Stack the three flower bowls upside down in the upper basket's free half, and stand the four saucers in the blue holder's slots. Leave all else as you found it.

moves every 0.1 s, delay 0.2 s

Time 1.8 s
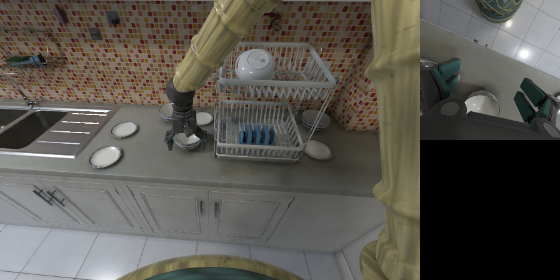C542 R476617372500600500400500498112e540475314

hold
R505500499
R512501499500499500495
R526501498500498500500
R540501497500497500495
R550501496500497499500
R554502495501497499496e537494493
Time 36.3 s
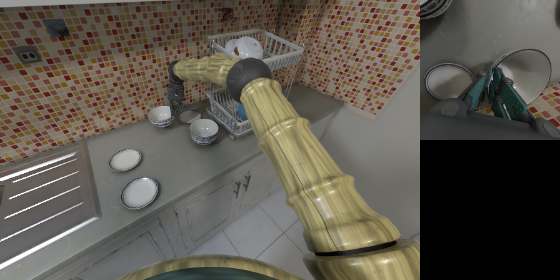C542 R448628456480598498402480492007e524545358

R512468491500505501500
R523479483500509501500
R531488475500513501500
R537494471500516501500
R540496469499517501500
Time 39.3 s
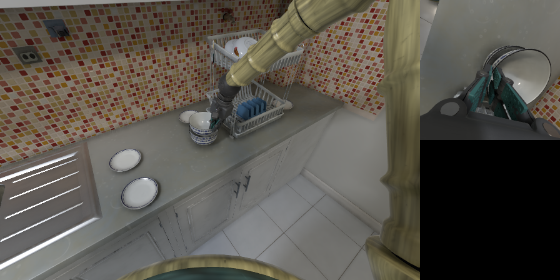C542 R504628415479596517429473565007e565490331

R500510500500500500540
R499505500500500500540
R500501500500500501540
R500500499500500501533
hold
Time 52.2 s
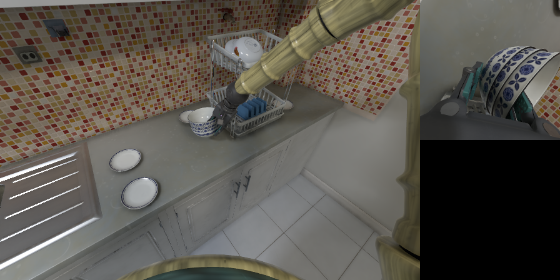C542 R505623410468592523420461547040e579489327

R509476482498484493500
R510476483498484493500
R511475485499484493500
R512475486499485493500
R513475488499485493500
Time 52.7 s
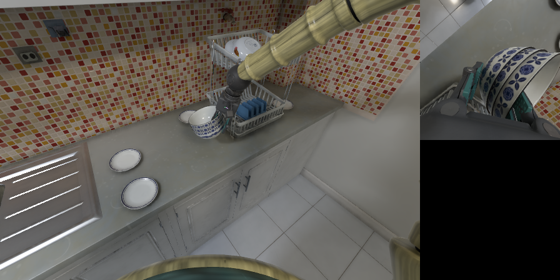C542 R511612402479597510405478522040e585485321

R514474490500485493500e514494487
R516474492500484493500e515494486
R518474493501484493500e513492485
R519473495501485493500
R519473497501485493500
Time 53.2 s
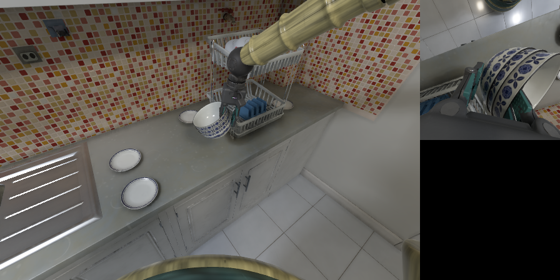C542 R519600397493600505400494494033e589480314

R521472499502484493500
R523472501503484494500
R524471503503485494500
R525471504504485493500e517496484
R526471507504484493500e519497483
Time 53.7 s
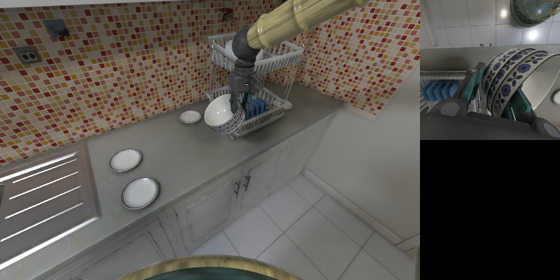C542 R531587397507599509406509466033e593476306

R527471508504484494500e520497483
R529470509505484494500e520497482
R528470509505485494500e520498482
R527470509505485494500
R525472509505485495500
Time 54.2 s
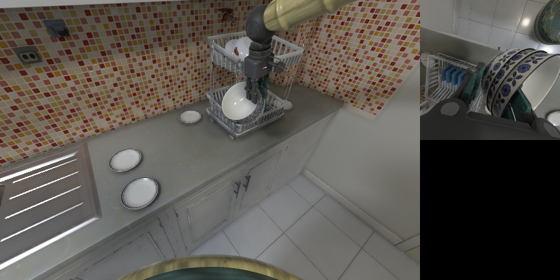C542 R546572401517596521423526442033e601474297

R515482505503491497500
hold
R498497500
R498496500500500501500
R499496499
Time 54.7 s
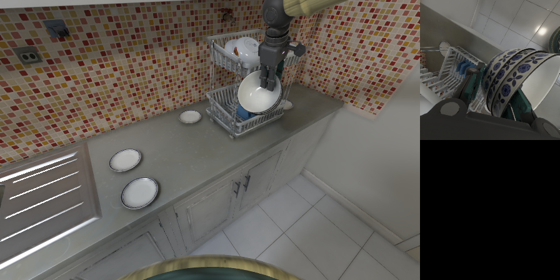C542 R553566404519594528433533433033e606473293

R502495499500498501500
R509487504502493498500
R518477508505488496500
R523472509507486495500e524504483
R523473510508485496500
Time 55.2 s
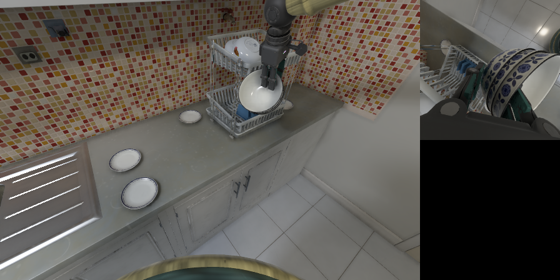C542 R556563405520593532439537430033e610473289

R522475512508485496500
R521475512508486496500
R520475511509486497500
R519475511510486497500
R519477511510486498500e531517487
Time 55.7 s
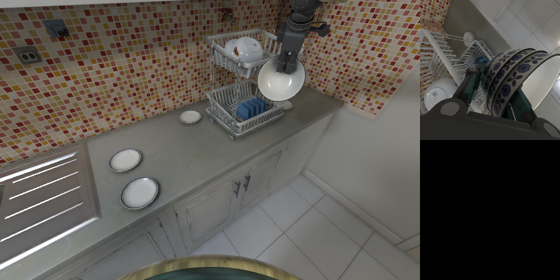C542 R569550412516585551463553423033e623477281

R517479512510486499500
R516478513510485499500
R515478513511486499500
R514478513511486500500
R513479513511486500500
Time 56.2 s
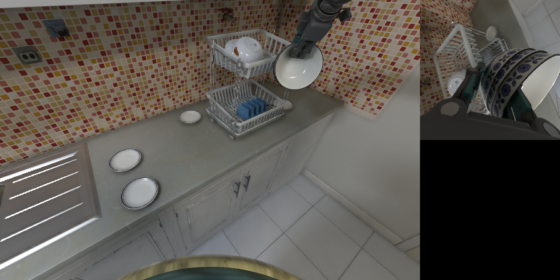C542 R578540419503573569486568428032e638487275

R514479513512486500500
R514479513512486500500e529532498
R513479514512486500500
R512480516512486501500
R509482518513487502500
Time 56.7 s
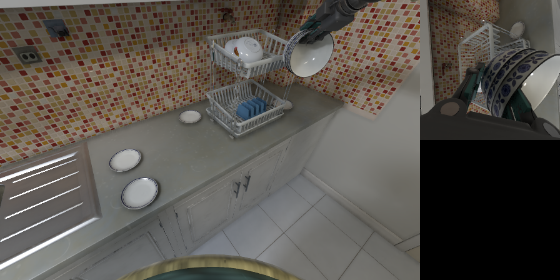C542 R587530427484557581503582443032e653503274

R506484519513488502500
R503485521514489502500
R501486524514490504500
R498488526515491505500
R496491527515492506500
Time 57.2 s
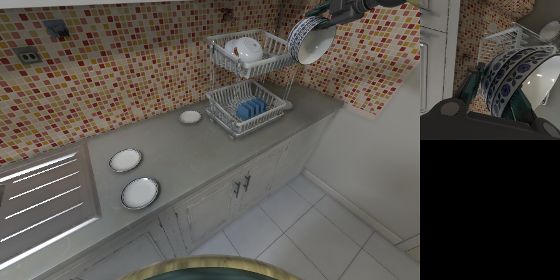C542 R591522438463536586512593466032e661519281

R493493526513493506500e501528525
R492493524511494506500e499526525
R491493522511495506500e498527526
R491494520510496505500
R492496520510497505500
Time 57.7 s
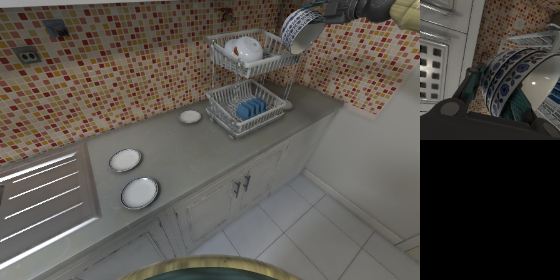C542 R589519454448510585504599491032e661534294

R492496518509497505500
R493497514507497505500
R495496509506498504500
R497495504
R497496500
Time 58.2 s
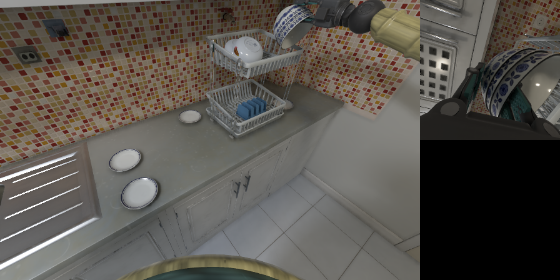C542 R586519463444497583498600502032e660551305

R497496498502499501500
R496497499
hold
hold
R499496497
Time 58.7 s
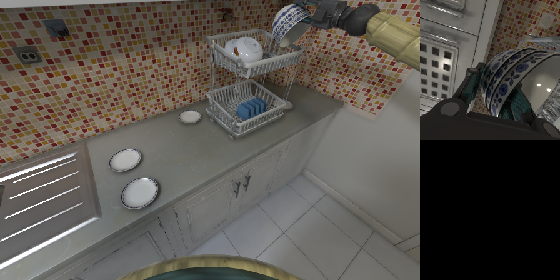C542 R586519464443494582497600505032e659553307

hold
hold
hold
hold
hold
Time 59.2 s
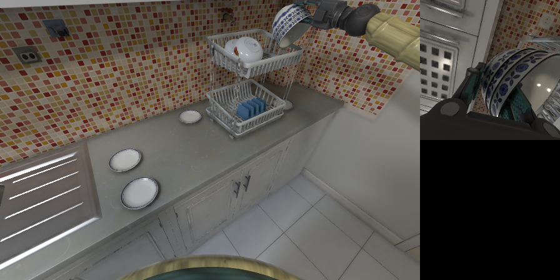C542 R586519464443494582497600505032e659553307

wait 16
R496498504
R494499512
R491503522502500501500
R489506529503501502500
R487507533
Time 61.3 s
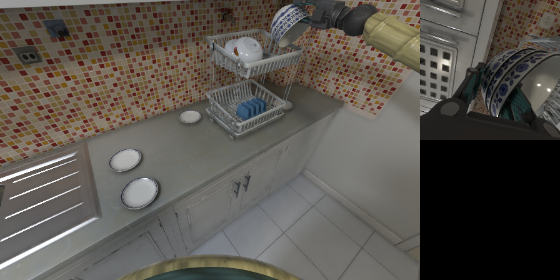C542 R585520470443494582497600505032e656554312

R487506533
R486506532502500501500
R485506531503500502500
R484507532
R483508531
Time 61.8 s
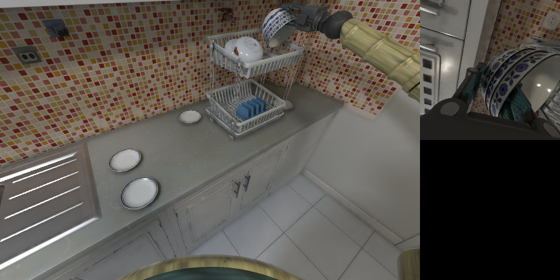C542 R578525488443491582495600508032e643562329

R483508529
R483508527
R484510523
R486512517
R491512510
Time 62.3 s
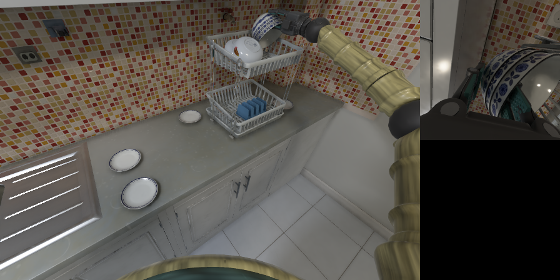C542 R570532504443490582495600508032e628567342

R494509505
R497508501
R496505499
hold
hold
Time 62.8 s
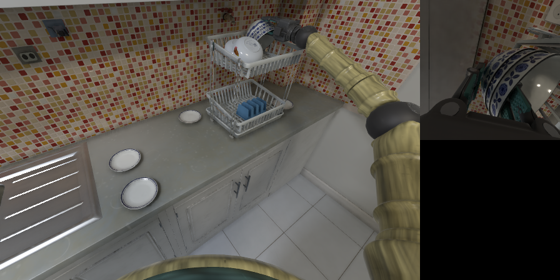C542 R568537508444490582494599509032e624572345

R498504501
hold
R498504500500500501500
hold
hold
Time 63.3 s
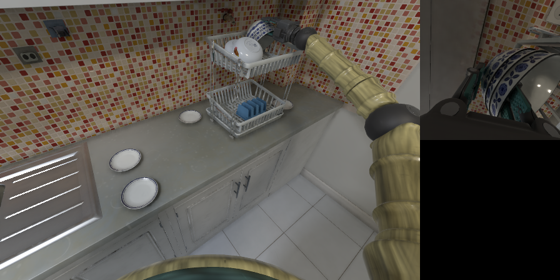C542 R568537507444488582494599510032e624573345

R498504501
hold
R499506500498500499500
R500509499496500498500
R501511498
R501512499496499498510
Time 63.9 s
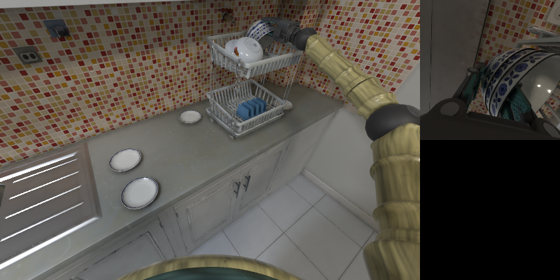C542 R568537507444489582494599510032e625572345

R501513500495499498500
R500513501
R499510501496500498500
R499511502
R500512503497500498500
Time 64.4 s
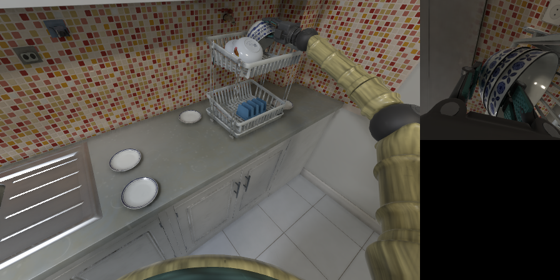C542 R569539507444492582495600507044e626571345

R501513503497500498500
R501514502496500497503
R501515502495500496506
R500513502494500496500
R500513501493500495500
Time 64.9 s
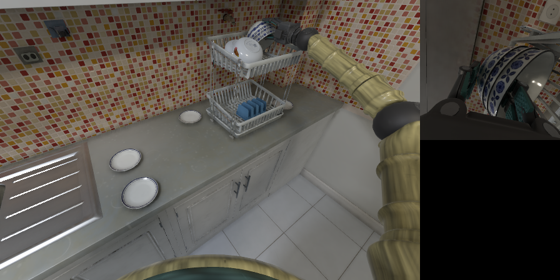C542 R569540506444496583497600503053e627569344

R502514500493500495500
R504515501493500495506
R504515501492500494500
R503512500492500494500
R502513499491500494500
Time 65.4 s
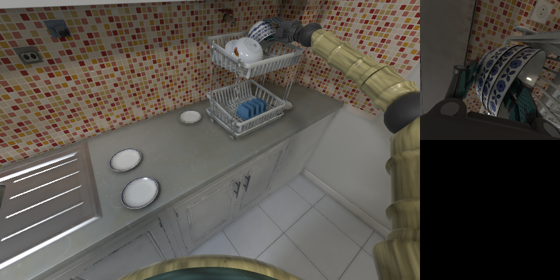C542 R571541504444507582504600494061e628560342

R503513499490500493506
R504513499489500492500
R504510498489500493500
R503511498489500493500
R503511498489500492506
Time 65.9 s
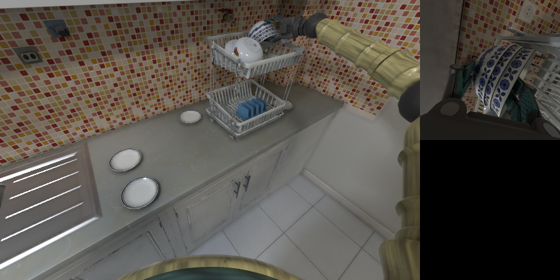C542 R573541502445522580512598482069e628549340

R503511498489500492500
R503507497489500492500
R503507497489500492500
R502507498490500493504
R503507498490501493500
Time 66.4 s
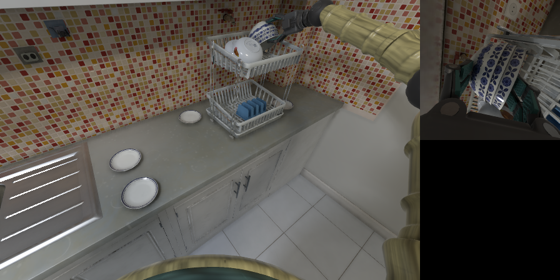C542 R575542499449543574524590465080e623539339

R503504497490501493500
R502504497491500493500
R501504499493500495500
R501504499495500496500
R502505498497500498500
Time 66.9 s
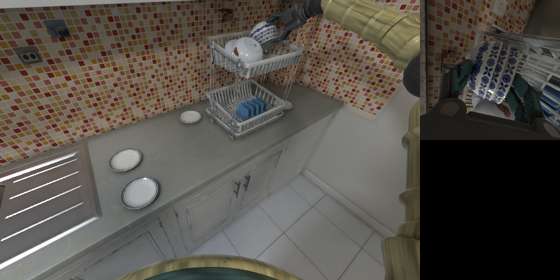C542 R576541497453556568531583454081e618533340

R503508497501500501500
R503510496504500503506
R504512496506500504500
R502511496506500504507
R503508494507500504500
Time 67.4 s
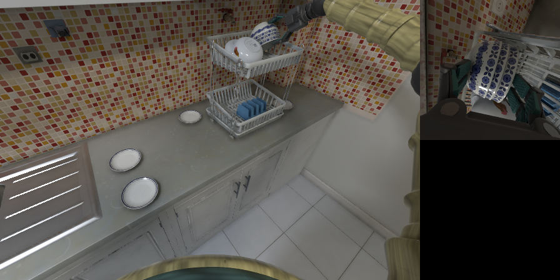C542 R578545495450549572528587459090e624535337

R502506493507500504500
R503503495504500503500
hold
hold
hold
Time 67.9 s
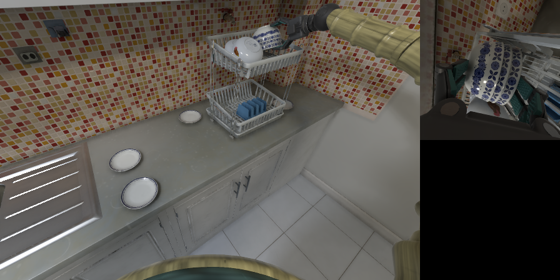C542 R579547493448541575523591466091e632540332

R496505502502500501500
R494511506503500502506
R494513508503500502500
R494511509502500501510
R493508506
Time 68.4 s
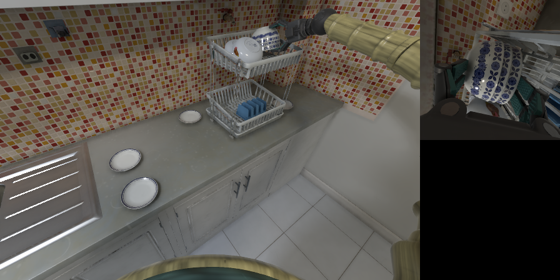C542 R577552496447537576521593469101e632543333

R492506505
R495508503
R498508502498500499500
R501506499497500498500
R501505495496500497503
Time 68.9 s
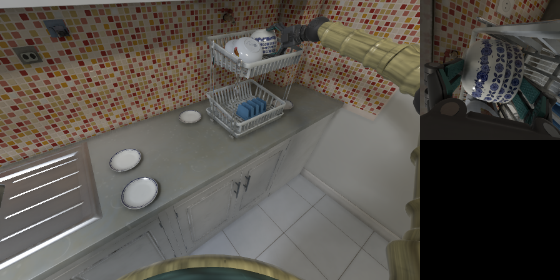C542 R576555498447536577520593470104e631546336

R502503494495500497500
R502502494495500497500
R502500496496500497500
R503500496496500496500
R503499497495500496500
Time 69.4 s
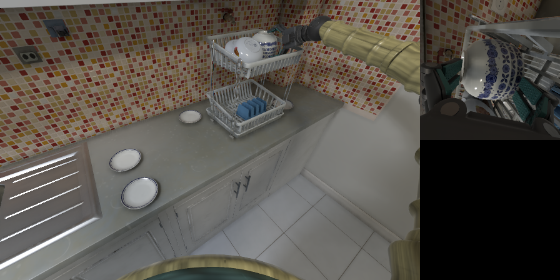C542 R577557495449543574524590464107e631543334

R502498496495500497500
R501496496496500498500
R502495496497500498500
R501497497
R500499499
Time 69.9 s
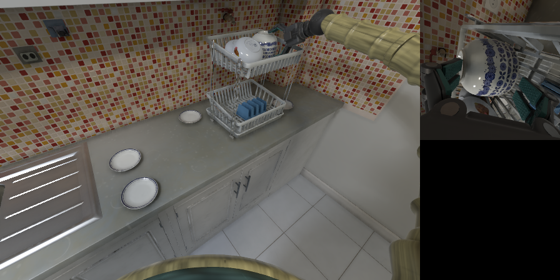C542 R579556493451550571528586458107e629539334

hold
hold
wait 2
R498499499
hold
R498499500
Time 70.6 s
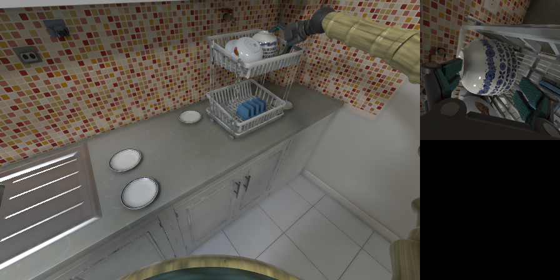C542 R579555493451551571529586458107e629539334

hold
hold
hold
R500493496
R501485493501500500500
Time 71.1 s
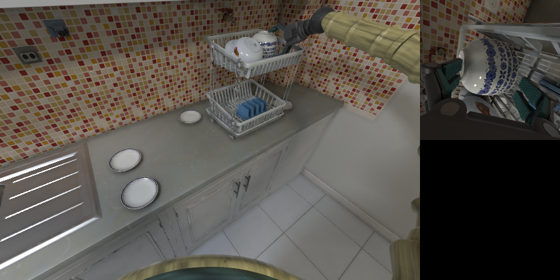C542 R578555493451551571529586458107e629539334

R504475488502500501500
R507469484
R511467478
R513468473499500500486
R514473466498500499500
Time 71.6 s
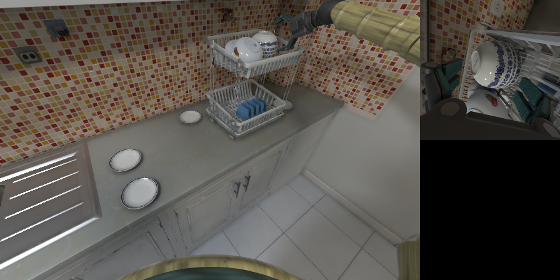C542 R583541485451549572528587460107e634533328

R513478462498500498472
R511486458497499497500
R506494456496498497487
R499500456496496496500e522497471
R493505458496495496500e519500475
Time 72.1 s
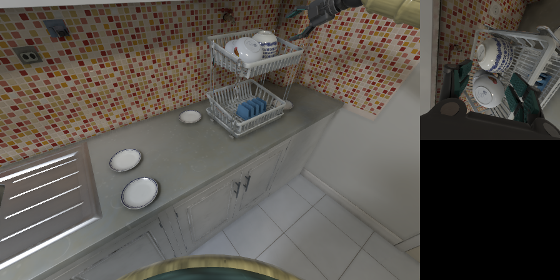C542 R588533463452554569532584456067e646525311

R487510460496494496500e516500478
R481513462497494495500e513500481
R473517464497493495500
R467520465497491495500
R464523467498490495500
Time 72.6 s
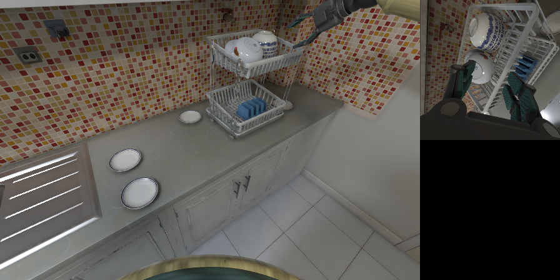C542 R579540443450562561543579456067e654525299

R463524468498490495500
R462524468498490495500
R462524468498490495500
R462524468498490495500e500501501
R462524468498490495500e499501503
